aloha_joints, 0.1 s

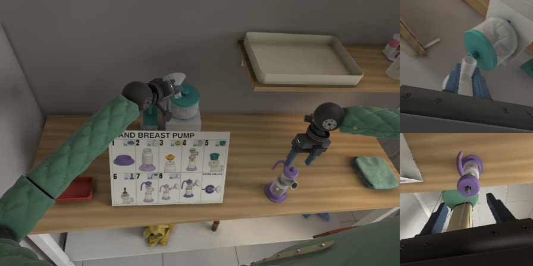R joints 23 78 -52 131 -108 74 59, 456 -377 236, -11 14 -98, -17 -98 -12, 76. L joints 43 34 -57 106 57 -38 47, 803 -36 343, 46 -76 -46, 37 63 -68, 22. Torso joints 909. Base. Camera 117 240 1014, 55 -33 -77, -37 -92 12
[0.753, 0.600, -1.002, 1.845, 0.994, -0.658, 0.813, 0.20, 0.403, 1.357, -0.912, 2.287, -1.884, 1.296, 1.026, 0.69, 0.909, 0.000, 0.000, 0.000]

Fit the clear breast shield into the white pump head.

[0.686, 0.569, -0.979, 1.954, 0.779, -0.743, 0.967, 0.00, 0.398, 1.335, -0.917, 2.330, -2.049, 1.356, 1.282, 0.69, 0.909, 0.000, 0.000, 0.000]
